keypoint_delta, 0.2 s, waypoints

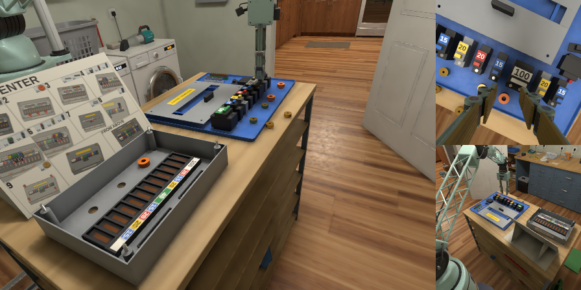R 133 306 955, -2 100 0, 20 1 98, 48. Base. Camera 1312, -5 55 83, 100 9 0

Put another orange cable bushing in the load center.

R571512574505500501504499501
